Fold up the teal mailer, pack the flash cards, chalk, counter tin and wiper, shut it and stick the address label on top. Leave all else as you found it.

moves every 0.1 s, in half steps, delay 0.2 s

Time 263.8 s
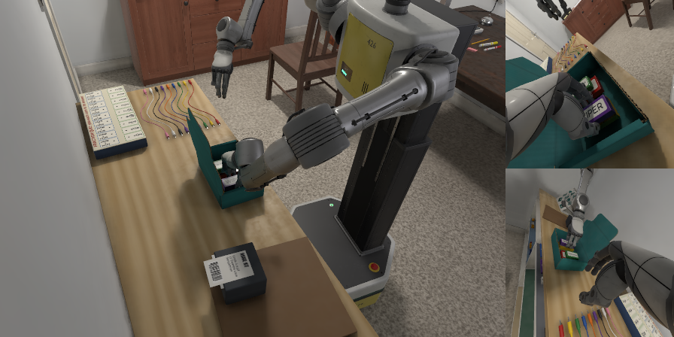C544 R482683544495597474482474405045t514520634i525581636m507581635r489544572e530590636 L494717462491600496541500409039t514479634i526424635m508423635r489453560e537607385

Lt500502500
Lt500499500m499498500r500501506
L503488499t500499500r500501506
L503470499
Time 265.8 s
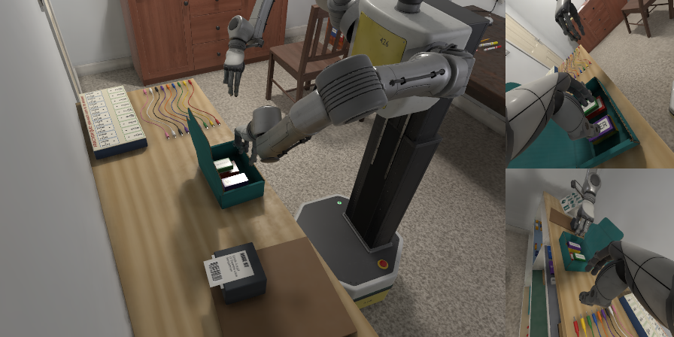C544 R499682551495596474482474405045t514520634i525581636m507581635r489544572e548590643 L511692469491600496541500409048t513481634i526418635m507417635r489457571e557584391

B478500500
hold
hold
hold
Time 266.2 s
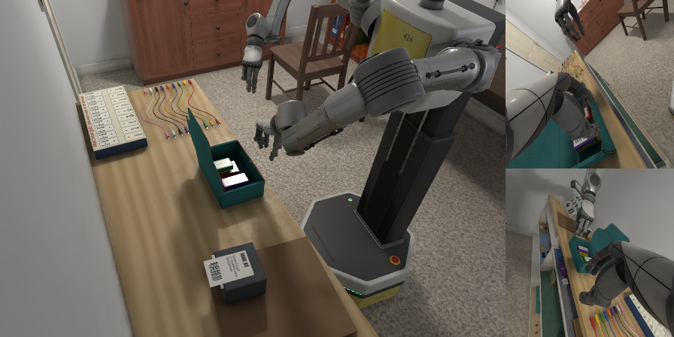C544 R509683554495596474482474405045t514520634i525581636m507581635r489544572e556590646 L521692472491600496541500409048t513481634i526418635m507417635r489457571e566585395

hold
hold
hold
hold
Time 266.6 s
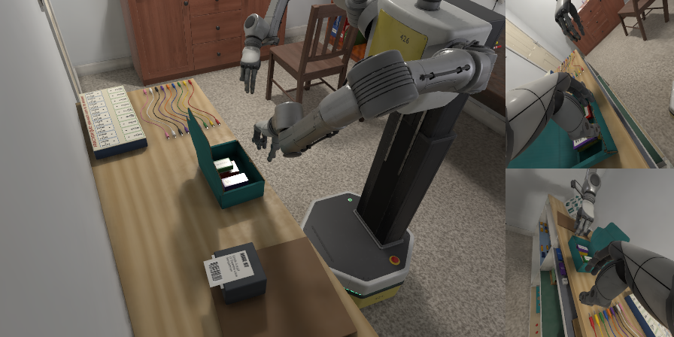C544 R509683554495597474482474405045t514520634i525581636m507581635r489544572e557590646 L521692472491600496541500409048t513481634i526418635m507417635r489457571e566584395

hold
hold
hold
R487502494497498501500 L491486499502486504500
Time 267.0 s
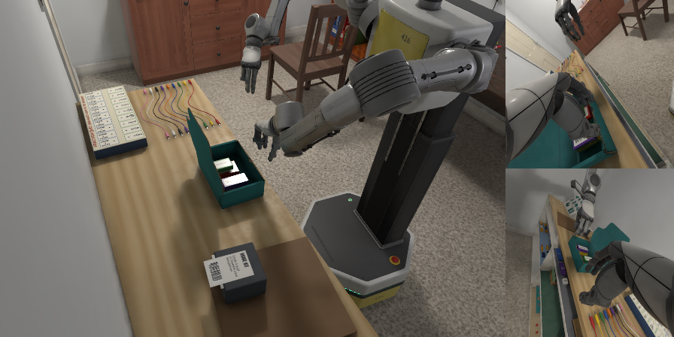C544 R508683554495597474482474405045t514520634i525581636m507581635r489544572e557590646 L520693472491600496541500409048t513481634i526418635m507417635r489457571e566584395

R468508490496498500500 L479476499505472508500
R459510487496498500500 L472474500505466508500
R457510486496496500500 L472476500505466508500
R460510485496496500500 L472474500507466509500
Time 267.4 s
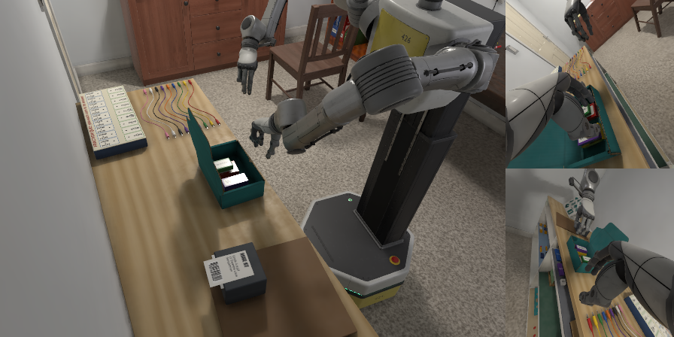C544 R504684553496596472483472406045t514520634i525581636m507581635r489544572e554592645 L517689472489599497553504415048t513481634i526418635m507417635r489457571e566583395

R462510486496498500500 L475474499505466510500
R462508486496498500500 L475472499505466510500
R461508488496496500500 L474474501504466509500e490480524
R459510487496496500500 L474474501505466508500e488482528
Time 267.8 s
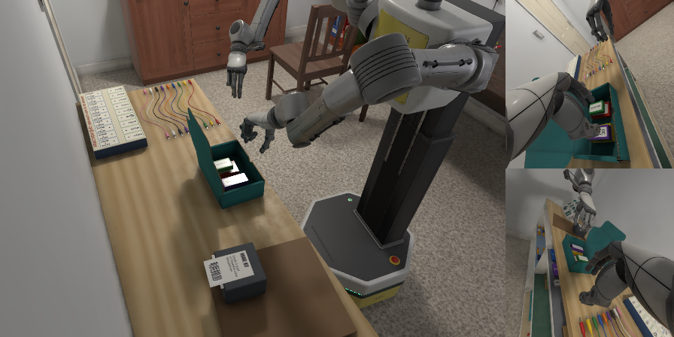C544 R493687549498595468485468406045t514520634i525581636m507581635r489544572e545597640 L509684472483599498574511434048t513481634i526418635m507417635r489457571e566578398

R459510487496498500500 L471474501505466510500e487482529
R461510488496498500500 L472474500505466510500e487486529
R461510488495498501500 L475474499504466509500e489498519
R462510486495496501500 L476474502504466509500e488506516
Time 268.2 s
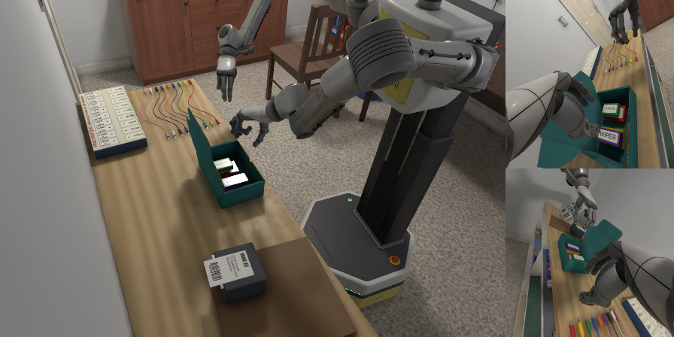C544 R485689547499594465487465407045t514520634i525581636m507581635r489544572e540601636 L503679472478598497586518453048t513481634i526418635m507417635r489457571e564574403

R462510486496496500500 L474474501505466508500e487504522
R460510485496498500500 L474474501505466508500e485498528
R459510487496498500500 L473474502505466510500e482496534
R461508488496498500500 L473474502505466510500
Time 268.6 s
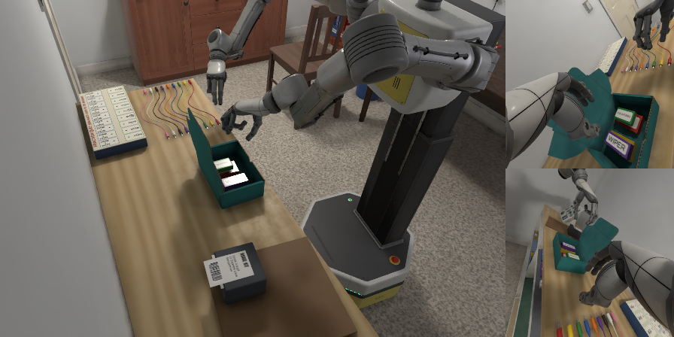C544 R475692544501592461490461408045t514520634i525581636m507581635r489544572e532607629 L496673472474596494595525480048t513481634i526418635m507417635r489457571e561573408

R461508488496498500500 L473472502504466509500
R462510486496496500500 L473472502504466509500
R462510486496496500500 L473474502504466509500e483496544
R462510486496498500500 L471474501504466509500e484494546
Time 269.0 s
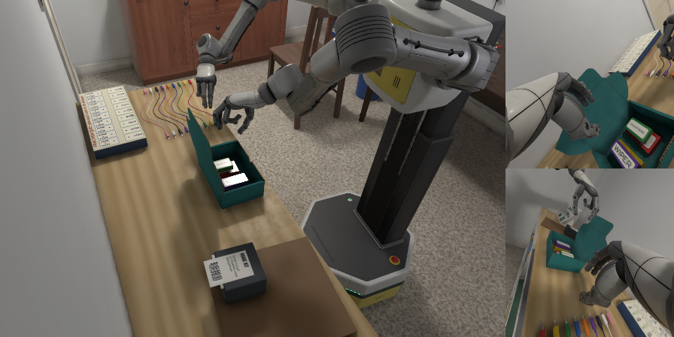C544 R466695541503590458492458410045t514520634i525581636m507581635r489544572e525612622 L490667473469595491595531506048t513481634i526418635m507417635r489457571e558572415

R460508485496498500500 L471472501504466509500e485496545
R459508487496498500500 L473472502505466508500e485500545
R463508487496498500500 L476476502505468508500e485504540
R479506492497498501500 L485482502503480507500e491502527
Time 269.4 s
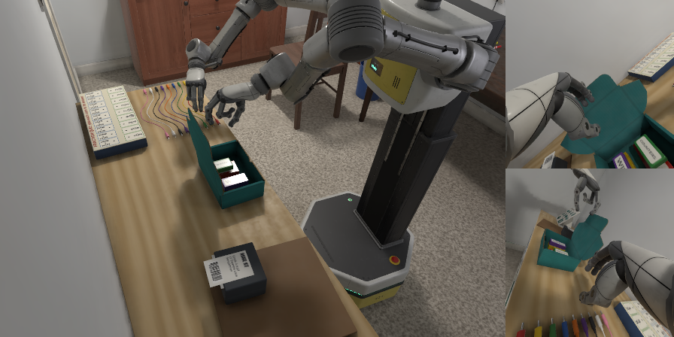C544 R457697538505589454493455411045t514520634i525581636m507581635r489544572e520619613 L483662472467593486588536531048t513481634i526418635m507417635r489457571e555570424

Le494504513
hold
hold
hold
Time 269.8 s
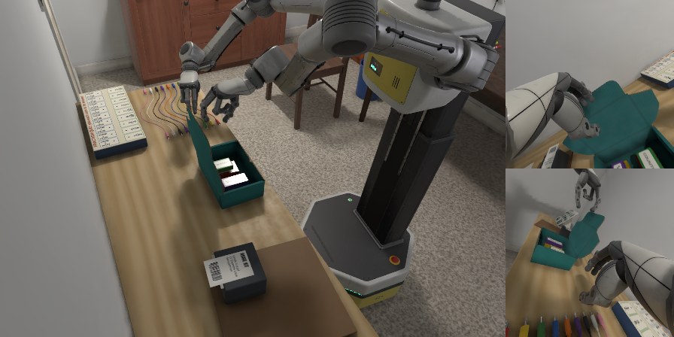C544 R454698537505588453494453412045t514520634i525581636m507581635r489544572e518621610 L480660473466593484584537539048t513481634i526418635m507417635r489457571e554570427

hold
Lt500497501i500495500m500499501
Lt503481501i501478499m500486503r500501507
Lt508452494i502455491m500458500r498491536
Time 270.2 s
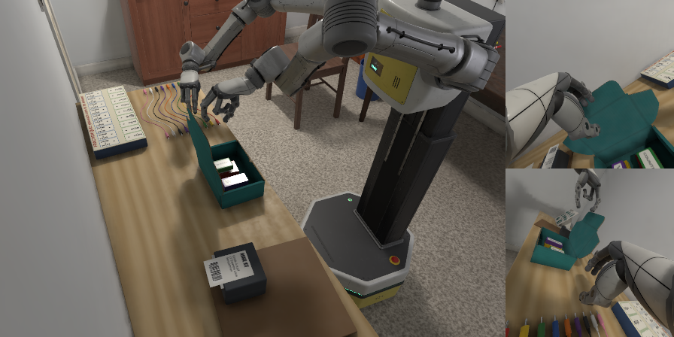C544 R454698537505588453494453412045t514520634i525581636m507581635r489544572e518621610 L480660473466593484584538539048t513481634i526417635m507417635r489457571e554570427

Lt514429475i502443477m499435487r495446557
Lt513436468i501456475m498438474r492399533
Lt509462475i500475481m498462476r493399494
Lt503487489i500489489r498440474
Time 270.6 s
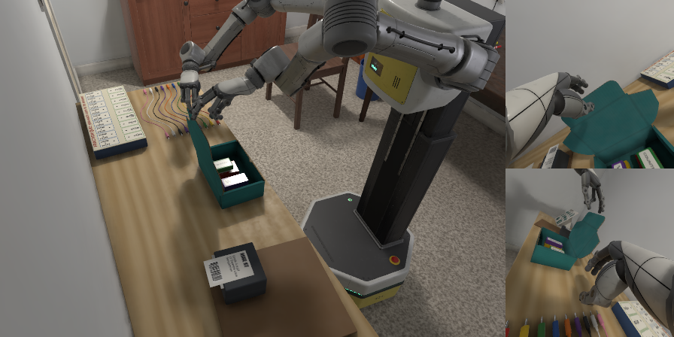C544 R454698537505588453494453412045t514520634i525581636m507581635r489544572e518621610 L481660473466593484584538538045t524423623i528363621m506361631r485427625e554570427

Lt501495495i501495494m500494495
Lt501496496m500497497
Rt500503500i501504500 Lm500499499
Rt503517500i502524498m500514503r500499507
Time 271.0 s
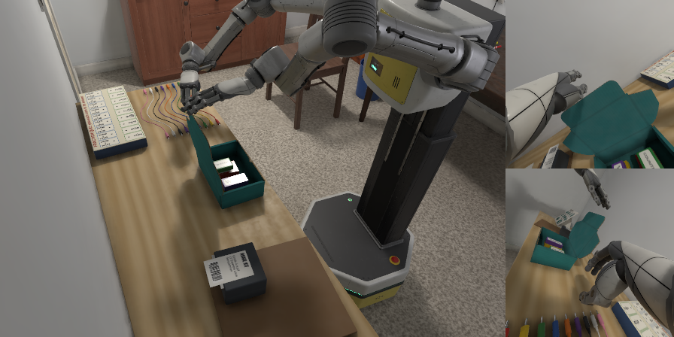C544 R454698537505588453494453412045t514520634i525581636m507581635r489544572e518621610 L480660473466593484584538538042t530398603i529346605m505334611r481344606e554570427

Rt508546494i503548489m500542501r499507533
Rt513567478i502557478m499564489r495550556
Rt514566466i501543476m498564474r493606529
Rt509539475i500522484m498540476r494597502
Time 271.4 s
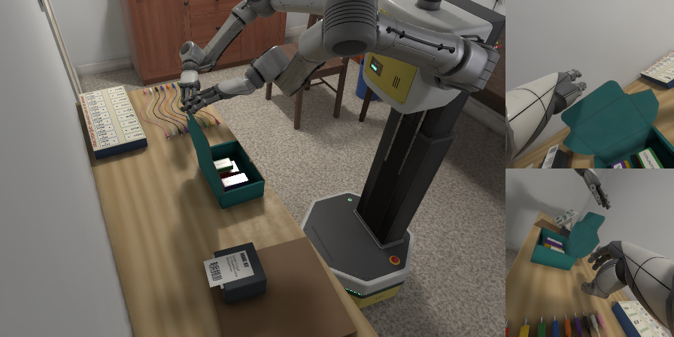C544 R454698537505588453494453412047t521563629i528628626m507624636r488553610e518621610 L480660473466593484584538538040t530396601i529345604m505334610r481344605e554570427

Ri500510491r495555481
Rt501504496i500507493m499506494r499514489
Rt501504496r499508492
L502512497
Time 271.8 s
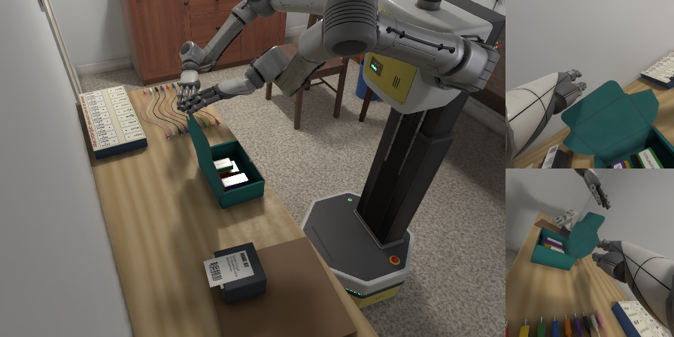C544 R454698537505588453494453412041t530602604i529653607m505664612r482650612e518621610 L480660473466593484584538538040t530396601i529345604m505334610r481344605e554570427

Rr499505496 L500538493
L500552493
L505548496e486536508
Rr500501499 L513534501e489524510
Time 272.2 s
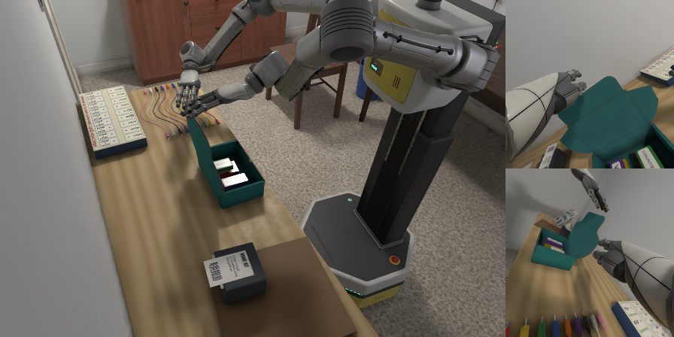C544 R454698537505588453494453412040t530604601i529655605m504666610r481657605e518621610 L480667472466593484584537539040t530396601i529345604m505334610r481344605e552576427

Rr500502498 L521518508
L527510509
L531506511
L532504512
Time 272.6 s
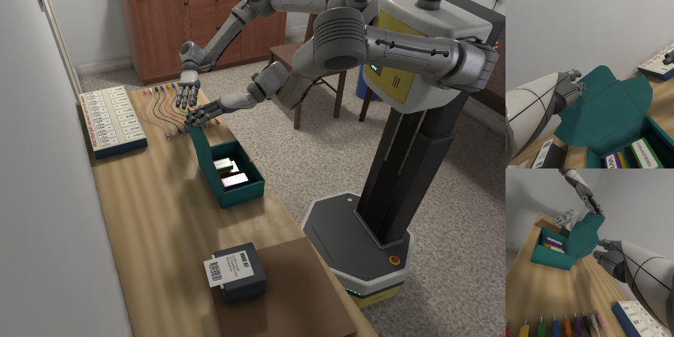C544 R454698537505588453494453412040t530605601i529655605m504666610r481658604e518621610 L483672473466593484584538539040t530396601i529345604m505334610r481344605e551579428

L532502512i500501501
L532504512r500501501e497500512
L534506513i499501502e497508505
L535508512i499500501e496528488
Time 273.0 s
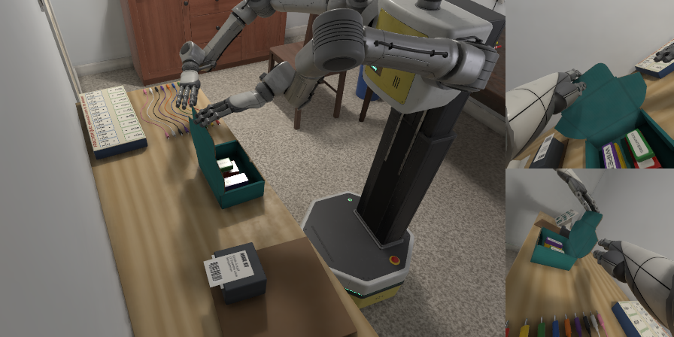C544 R454698537505588453494453412040t530605601i529655605m504666610r481657605e518621610 L490673476465592484584538538040t530396601i529345603m505334610r481343604e551579429

L532512510i500502502r500502502e494536487
L525520508i500503503r500502503
L519528507i500503504
L514536504i500503504r500502503
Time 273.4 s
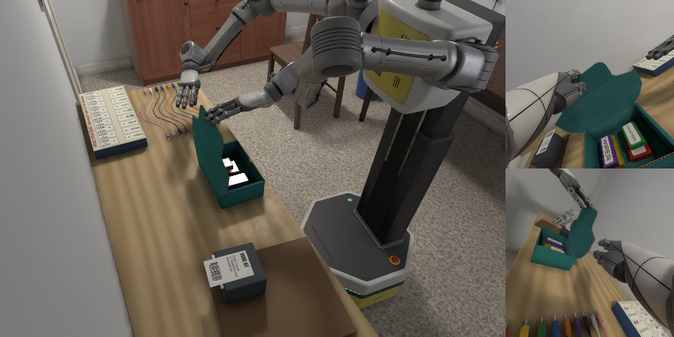C544 R454698537505588453494453412040t530605601i529655605m504666610r481657605e518621610 L495675479465592484584539538041t530395601i529343602m505334610r481342603e550583428

L509544501r500504506
L508554498r500505507
L507562497i500509512m500505506r500506508e496562484
L504566498i500511514r500509512e497564477
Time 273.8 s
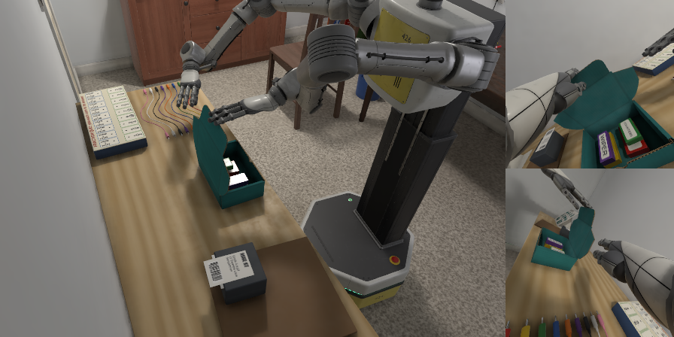C544 R454698537505588453494453412040t530605601i529655605m504666610r481657605e518621609 L498680480461590482582543538046t530395601i529338596m504329603r481337596e548590431

L499552495i500509510m500504505r500507508e499550486
L507516492504504493500m500501501r500505506
L524468487503508495500r500503503
L534434478502510497500i500502502r500501501e519440457
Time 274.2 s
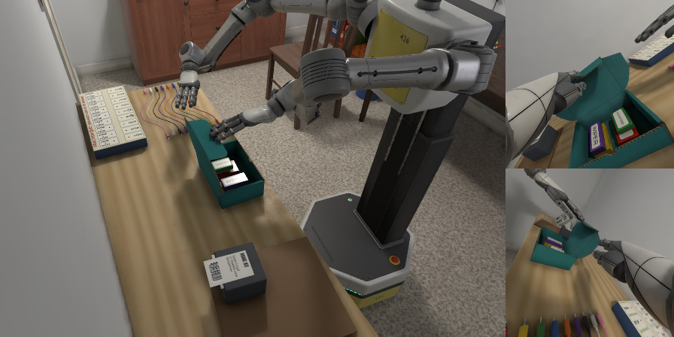C544 R453698537505588453494454412040t530605601i529655605m504666610r481657605e518621609 L498690480464592483584539538038t530396601i529348608m504335611r481347609e547600429

L537428466502514497500m500499499r500500499e528430447
L537446446501520498500i500496496r500499497e540448419
L537474419500526500500i500495494r500496495e557492378
L535496402502530501500i500495495r499494494e579526349
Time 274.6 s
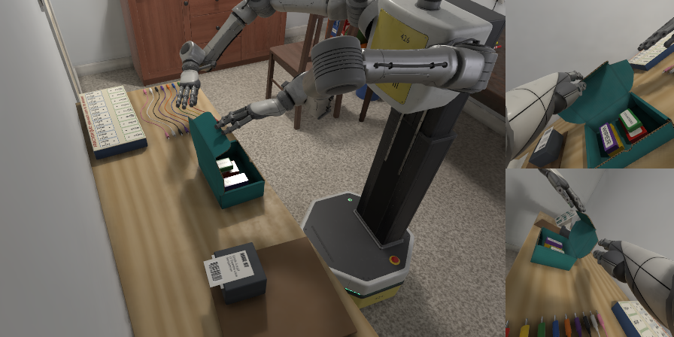C544 R454698537505588453494453412040t530605601i529655605m504666610r481657605e518621610 L506677473464592488588538528037t530395601i529350610m504334610r482351614e553587416

L536506393502534501500e600528345
L538508394502534501500r499495495e618526354
L539506397501534503500r500497496e633524368
L536506398501534503500r500497496e647522381
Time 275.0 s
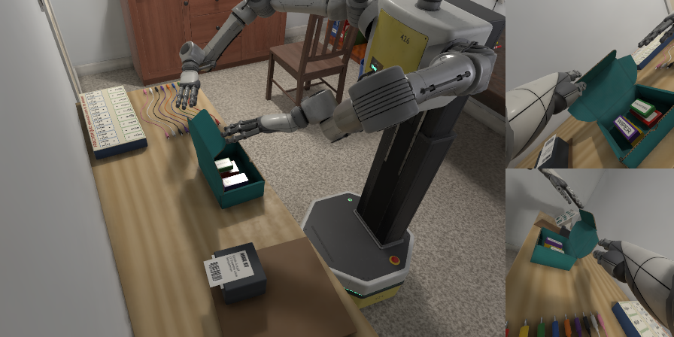C544 R454698537505588453494453412040t530605601i529655605m504666610r481657605e518621610 L512677455461592496592539509040t530396601i529345605m504334610r481346609e567590392

L534508397502534501500r500498498e654522399
L528510400503536502500e643520425
L517518405505536503500
L507522422506530501500r500499499
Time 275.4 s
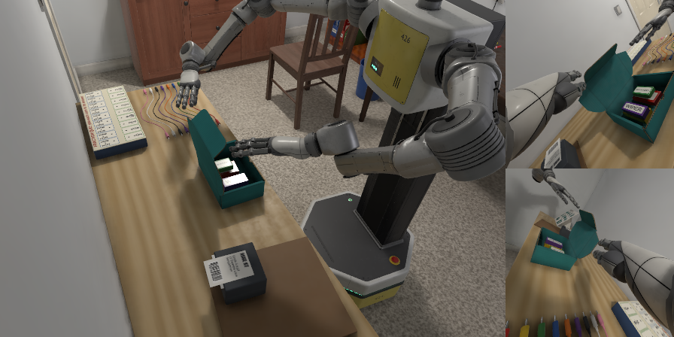C544 R454698537505588453494453412040t530605601i529655605m504666610r481657605e518621610 L519678433460591508590541483040t530396601i529345605m504334610r481343605e604595364

L500520446505522499500r500499498
L495514469505516499500
L493514477503512499500
L492514481502512501500r500499498
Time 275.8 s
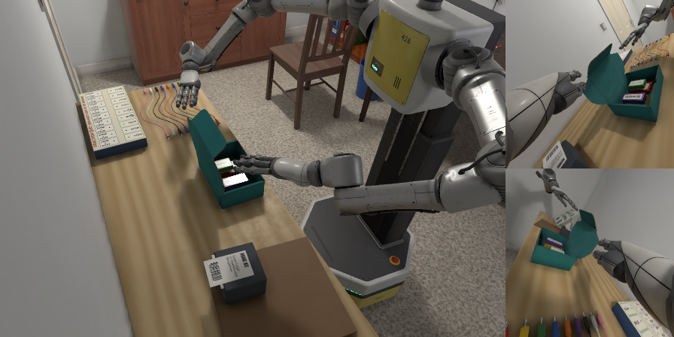C544 R454698537505588453494453412040t530605601i529655605m504666610r481657605e518621610 L520682422461591517585542469040t530396601i529345605m504334610r481343605e618603358

L494512475503512502500
R503498490 L493520458504514500500
R504498481 L487524443506522501500r500497497
R504498477 L479530445508526502500
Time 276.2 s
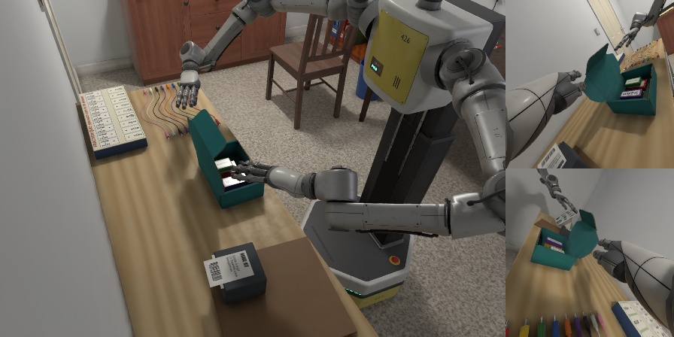C544 R454698537505588453494453412040t530605601i529655605m504666610r481657605e518621610 L518685417463590522582543461040t530396601i529345605m504334610r481346608e628622357

R502498478 L471538455508528502500r500497496
R503500476 L464542478508524502500r500498497
R503500476 L462540510503512502500r500500499
R502498480 L469530524r500501501
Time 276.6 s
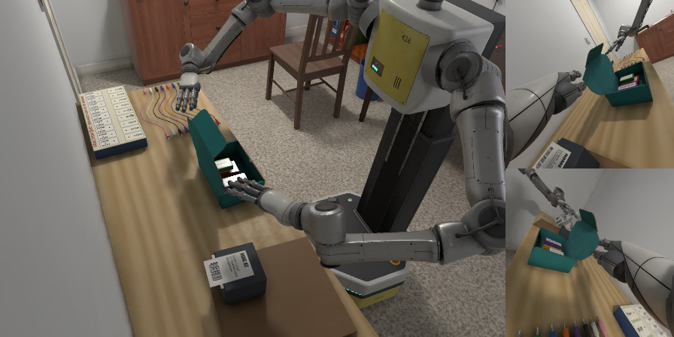C544 R454698531505588453494454412040t530605601i529655605m504666610r481657605e517622608 L513694406469588535571546447040t530396601i529345605m504334610r481343604e629653367

R503496490500500500500 L485512517
hold
hold
hold
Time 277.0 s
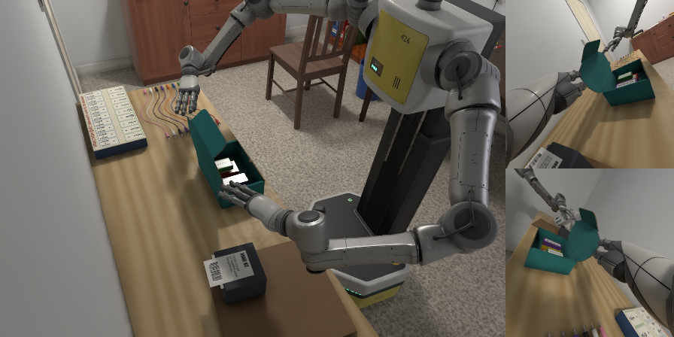C544 R454698529506588453494454412040t530605601i529655605m504666610r481657605e517622607 L508698410469588535571546447040t530396601i529345605m504334610r481344605e624656369

hold
hold
L502496501
hold
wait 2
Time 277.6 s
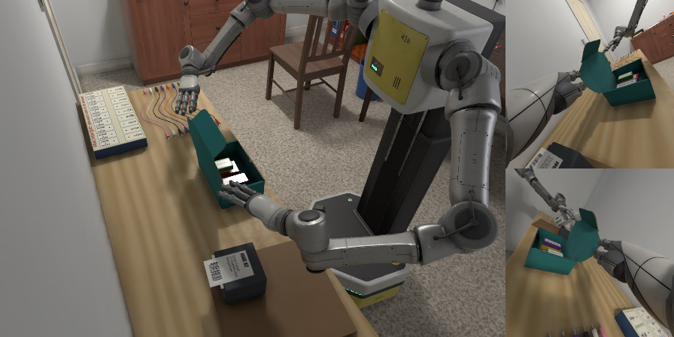C544 R454698529506588453494454412040t530605601i529655605m504666610r481657605e517622607 L508698410469588535571546447040t530396601i529345605m504334610r481344605e624656369

R502498480 L491500515499500502500
R504500463499500502500 L480500530
R508500456498504503500 L476500537499496502500
R515500460498508503500e498498496 L480500537498490503500
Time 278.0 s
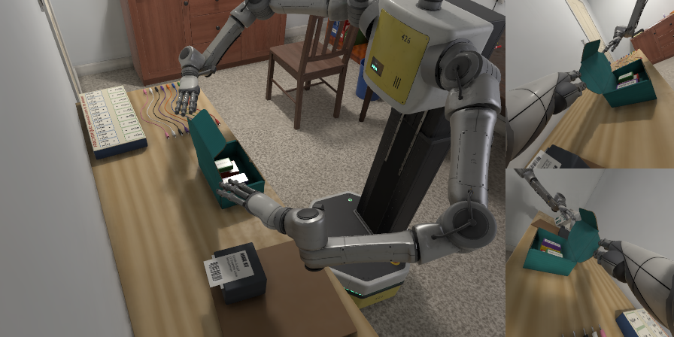C544 R455698525505588453494453412040t530605601i529655605m504666610r481657605e516622605 L506698413468588535570547446040t530396601i529345605m504334610r481344605e622656370

R527498467501518503500e513498524 L493498543498482503500
R538496476502528504500e526502546 L506496544496474502500
R538496488501528503500m501499500e531514549 L513496536496472502500
R530498492500522504500 L514496527499476502500i500499499
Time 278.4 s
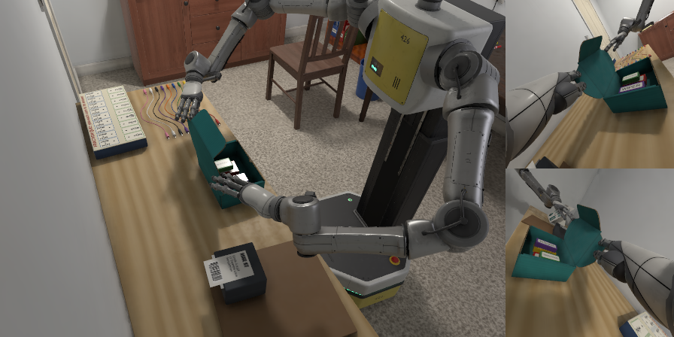C544 R458699518499588453486453413040t530605601i529655605m503666610r481657605e517622607 L503699420464588530575547453040t530396601i529345605m504334610r481344605e620656370

R523502493501520503500m503500499 L510500527499482502500m502501501
R522500490501520503500i499500499m503500500 L509498528499482502500i499500500
R527500490501522503500m503499502 L512498526499480502500i499501500m503501502
R528500491501524503500i498500500m504499502 L514498520496478500500i499502501m504501502
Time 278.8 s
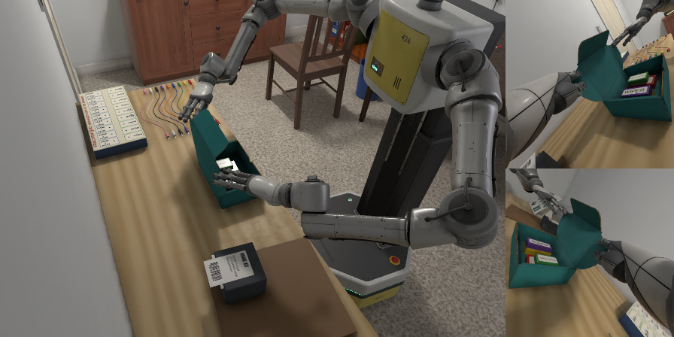C544 R463698516490588454472453416040t530605601i530655604m503666609r481657605e524626617 L504699426458588523581548467041t530396601i530344604m503334609r481344605e617642364

R531500488501526503500i498499501 L512500523495474497500i499500499
R535502484502530504500 L512502531497470498500i499500500m505502503e439474524
R537504481502534504500i498501500m505497503 L512506535496466500500i498499499
R537504478502538504500i498500500m506496504 L510506538494462499500m505503503
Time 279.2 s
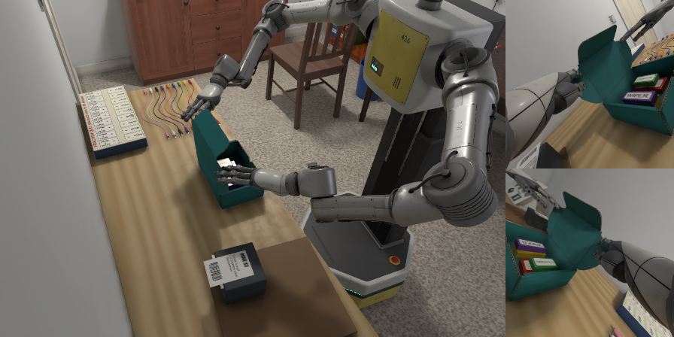C544 R469698513479588458455453424040t530605601i529654605m502668608r481657605e538647625 L507698431453587513586548486040t530396601i530346605m503332608r481344605e601621365

R536504475502538504500i498501499m508496505 L507506542494462499500m506505505
R534504474502538504500i498501498m508497504 L506508544494462499500m507506506e436542548
R534506471504538505500m509496505 L503510546495462497500i496498498m507507507e433548557
R534508467504538505500i497502498m509495506 L500512547496464495500i495497498m508504503e435554566
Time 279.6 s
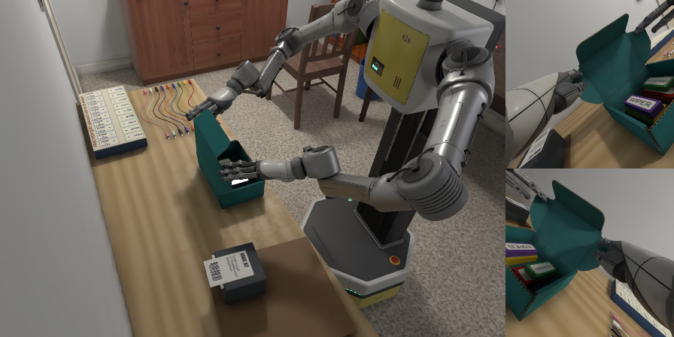C544 R475698510468588464438452438040t530605601i530654605m502668607r481657605e550667621 L508698437450587499586550507040t530396601i531347606m502332608r481344605e594625370

R533508464502534504500i497501499 L499514548496466495500m508508507e438552568
R530508466503526502500i497501499m508494507 L498514546496474495500i495498498m509504502
R526508469503518502500m508493507 L496514542497482493500m509508507
R522508471i499500500m508493508 L495514535i499499499m508506504
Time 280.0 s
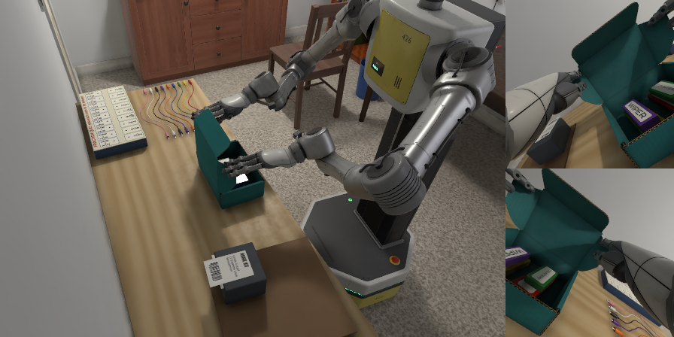C544 R482699505456586475424450459041t530605601i528655604m504668608r481657605e564690603 L508698446451585483580552531041t530396601i527344604m504334610r481344605e579638385

R520510475i502500501 L496508530499500495500i502499499m506504502
R519510481m505494506 L500508528i503499499m504503502
R519506488i502499501m503496504 L504506524498504496500i502499498m502501500
R518502501503488499500i501501499m502497503 L513504513499512497500m502500500
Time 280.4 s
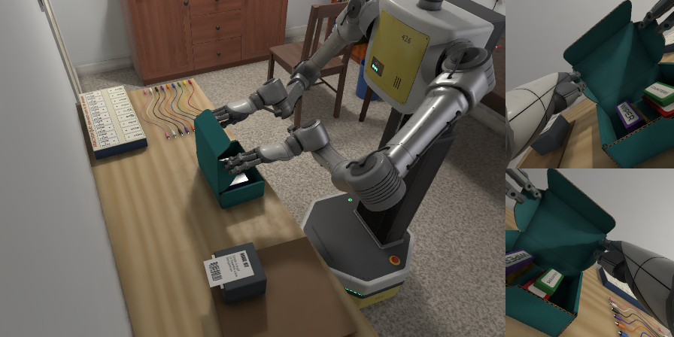C544 R485700500455586477422449462038t530605601i528656604m509663614r481657605e567694597 L507700452453586481579551534039t530396601i528344604m508338611r481344605e575642390

R515502514503480499500i500501499m502499501 L521504501499520497500i501499498m503500500e513480475
R519506519503480499500i500499500m502499501 L526506499499520497500i501498498e514480476
R526510518501486498500i500500499 L531508507499516497500e512492484
R536512517501492498500i500499500m504499500 L537514515500510496500i500498497m505500501e509508496
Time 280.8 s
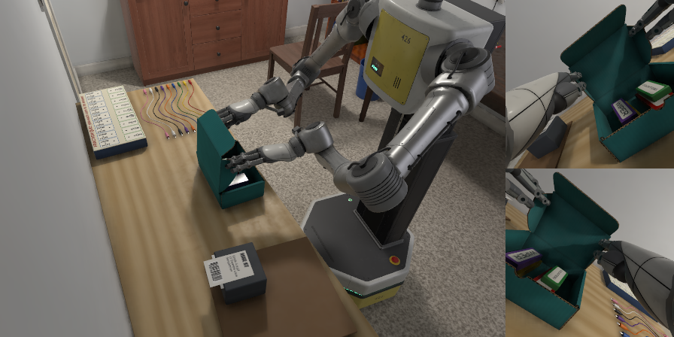C544 R488701503457587474426450455039t530605601i529656604m505663613r481657605e567691604 L511701453452586485582551527039t530396601i529345605m505336610r481344605e577641387

R537516515504496498500m505500500 L538516518501504494500e505516503
R525510508m505500500 L524510514i500501501m505502503
Lm505504506
Rm505499501 Lm505503504
